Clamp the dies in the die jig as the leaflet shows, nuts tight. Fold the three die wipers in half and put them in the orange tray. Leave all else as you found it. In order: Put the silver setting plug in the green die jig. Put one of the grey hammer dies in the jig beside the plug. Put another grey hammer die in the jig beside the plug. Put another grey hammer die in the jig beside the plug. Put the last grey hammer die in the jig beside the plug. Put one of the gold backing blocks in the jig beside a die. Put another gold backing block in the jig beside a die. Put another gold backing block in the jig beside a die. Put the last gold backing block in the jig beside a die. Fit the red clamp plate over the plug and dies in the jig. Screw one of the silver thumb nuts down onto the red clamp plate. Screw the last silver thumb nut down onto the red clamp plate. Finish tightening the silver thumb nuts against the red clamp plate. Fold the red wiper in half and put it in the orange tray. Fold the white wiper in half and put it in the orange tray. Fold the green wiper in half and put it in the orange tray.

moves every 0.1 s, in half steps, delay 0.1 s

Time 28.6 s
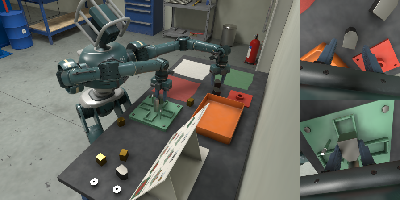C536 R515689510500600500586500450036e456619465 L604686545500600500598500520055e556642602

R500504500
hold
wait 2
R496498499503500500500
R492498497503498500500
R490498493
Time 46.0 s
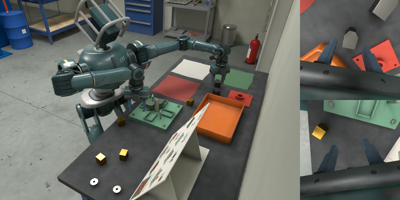C536 R482676468500600500600500492056e417615434 L604686545500600500598500520055e556642602

R487502458500536500500e472494494
R487502458500536500500
R487502458500536500500
R490502457500536500500
R489502459498536499500
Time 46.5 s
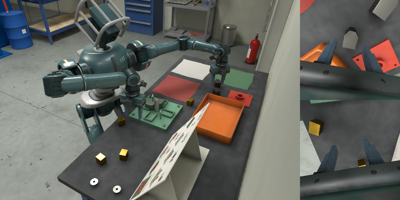C536 R478677456500600501590501457056e408615432 L604686545500600500598500520055e556642602

R489502459498538499500
R489504459500536500500
R490504460500536500500
R489504462500536500500
R490504460500536500500
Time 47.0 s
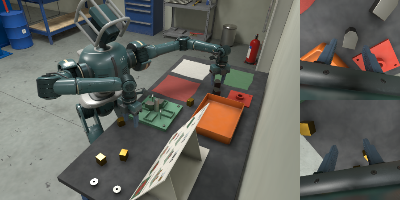C536 R476678446500600500573500431056e403616430 L604686545500600500598500520055e556642602

R491504463499536502500e487496500
R491504463499538502500e489494502
R492504464500538500500e486498499
R489504464500536500500
R491506466498536499500
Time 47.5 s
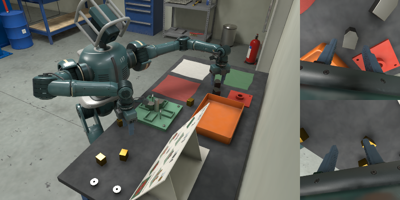C536 R473679437500600501546501411056e400616430 L604686545500600500598500520055e556642602

R490506467498536499500
R491508468500536500500
R491510468500536500500
R493518470500536500500
R492522471500536500500
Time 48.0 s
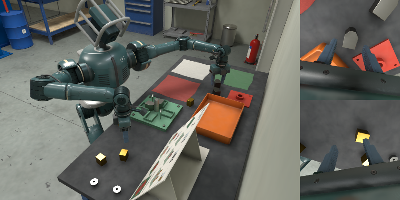C536 R471682427500600500511500401056e397617429 L604686545500600500598500520055e556642602

R492528471500536500500
R492532474500536500500
R494530478498534499500e498504499
R494526481498528499500
R496518485500520500500
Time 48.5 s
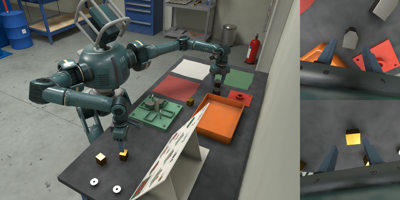C536 R469689421500600500480500402056e396620428 L604686545500600500598500520055e556642602

R497514488500514500500
R499508494500508500500
hold
hold
L501510498
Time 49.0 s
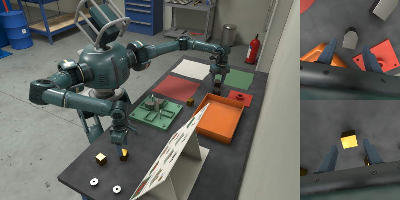C536 R469691419500600501473500404056e396620428 L604686545500600500598500520055e556642602

L502522497
L502538497
L502546497
L501546498
L501540498
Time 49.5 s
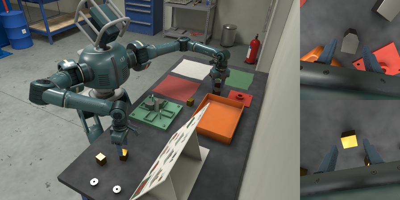C536 R469691419500600500473500404056e396620428 L605695544500600500598500520055e556643602

L500532500
L500522500
hold
L500504500
hold
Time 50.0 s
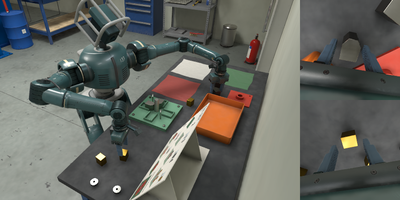C536 R469691420500600500473500404056e396620428 L605701544500600500598500520055e556644602

hold
L500498500501500498460
L500498500501500498460
L500500500500500500460
L500500500500500500460
L500500500500500500464
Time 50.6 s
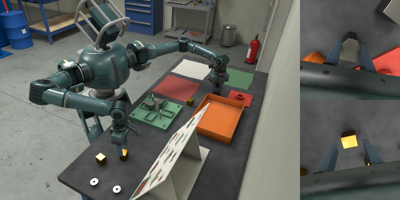C536 R469691419500600500473500404056e396620428 L605701544500600500598500520036e556644602

hold
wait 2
L500482500
L498460499
L495430496
L488414493500496500500
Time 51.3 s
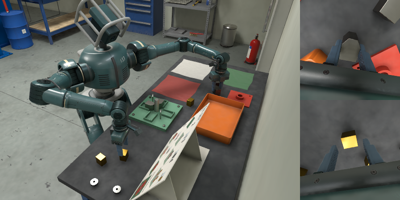C536 R469691420500600500473500404056e396620428 L605694544500600500598500520035e556644602

L466424479500488500500
L444448465500480500500
L427468457500476500500
L422480454499474502500
L421486452499474502500
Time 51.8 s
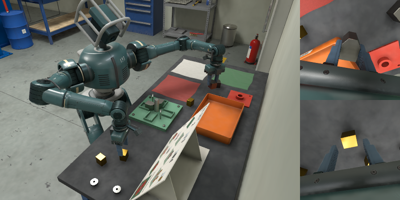C536 R469691419500600500473500404056e396620428 L592682537500600500594500535035e556642602

L421488452500474500500e503486490
L421490452500474500500
L419490451500474500500
L418494453500476500500
L419494454500476500500
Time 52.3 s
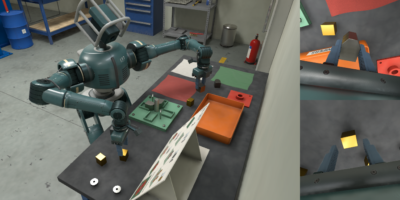C536 R469691419500600500473500404056e396620428 L571680525500600500583500556035e557640598

L418496456499474502500
L417498457499474502500
L416500462500474500500e509474462
L416500462500474500500e508470456
L416498462500474500500e509472449
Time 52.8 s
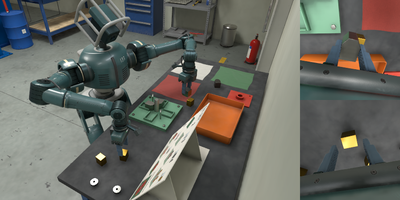C536 R469691419500600500473500404056e396620428 L549680514500600500568500573035e560635589

L417500457500476500500e509472442
L421502452499480502500e505470431
L424502448499484502500e501468423
L432504441500488500500
L440510437498492499500
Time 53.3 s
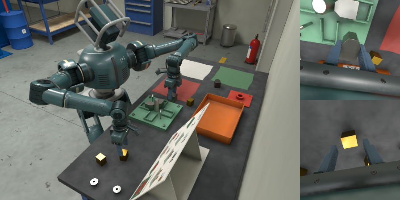C536 R469691420500600500473500404056e396620428 L526681501500600501553500585035e561626568

L455524446
L472536464499498502500
L488536483
L496530495
L500516500
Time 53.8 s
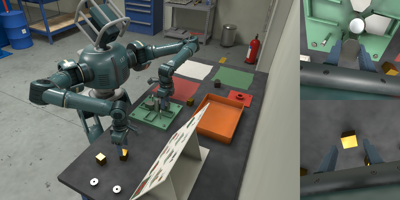C536 R469691419500600500473500404056e396620428 L519690493499600500551500586035e560627556

hold
hold
hold
L497496500501498498500
L493498502
L491500506501498498500
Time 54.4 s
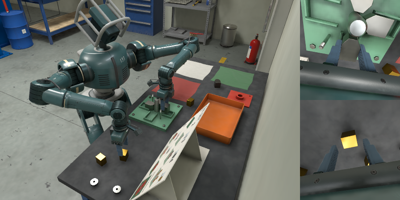C536 R469691419500600500473500404056e396620428 L518691493500600500550500587035e560627555

L491502506
L492504504
L496504502
L499504502
L500504500
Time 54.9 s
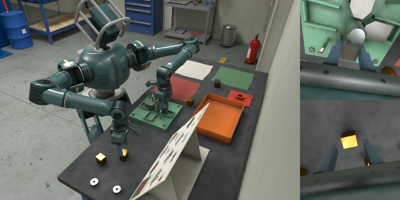C536 R469691419500600500473500404056e396620428 L517693494500600501550499587035e560627554

L500504500
L500504500
L500506500
L500506500
L500504500
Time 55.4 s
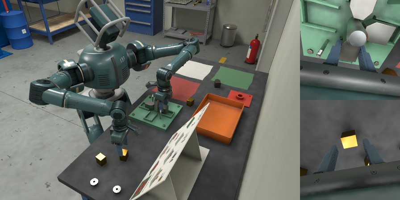C536 R469691419500600500473500404056e396620428 L517695494500600501550499587035e560628554

L500504500
L500504500
L500504500
L500504500
L500506500e498498496
L500496500
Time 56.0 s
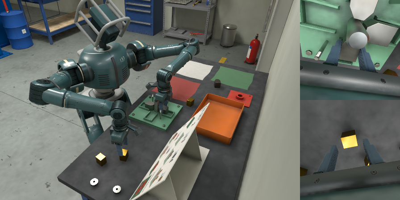C536 R469691420500600500473500404056e396620428 L517696494500600501550499587035e561629554

hold
hold
hold
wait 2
L498500499500500500514
hold
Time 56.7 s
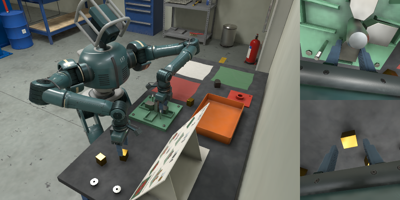C536 R469691419500600500473500404056e396620428 L517696494500600501550499587035e560628554

hold
hold
hold
hold
L502480501500500500506
L503456502
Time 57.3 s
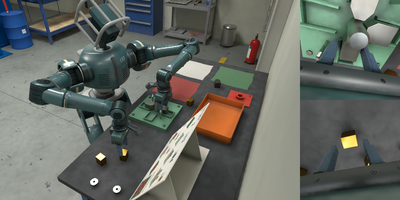C536 R469691419500600500473500404056e396620428 L517696494500600501550499587051e560628554

L512432504499504502500
L526424512499508502500
L546440535500516500500
L564466558500522500500
L574486571500524500500
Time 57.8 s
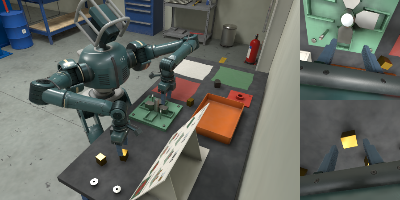C536 R468691419500600501473500404056e396620428 L522681497500600500555500584055e561625562

L577494574500526500500
L577498571501528498500
L578500569501528498500
L579502568501528498500
L582502567501530498500
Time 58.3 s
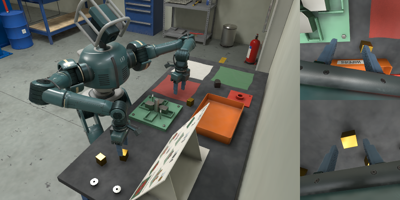C536 R469691419500600501473500404056e396620428 L543678515500600499573501568055e560635588

L583502566503532500500
L582502564502532501500
L583504563500532500500
L583506563501532498500
L583506563501532498500
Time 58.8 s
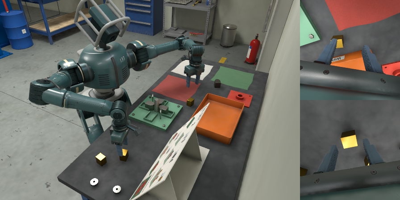C536 R469691420500600500473500404056e396620428 L567679534499600499591501542055e553644607

L582504564501532498500
L582506564500532500500
L582508564500532500500
L582508564501530498500
L582510564501530498500
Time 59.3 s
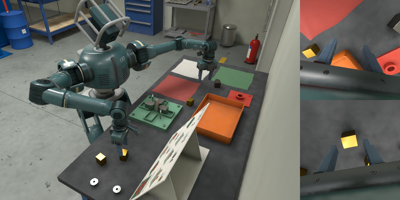C536 R469691419500600500473500404056e396620428 L589681550499600500599501515055e550647612

L579514565501528498500
L576520562500524500500
L566530555500520500500
L553538545501516498500
L539536532500510497500
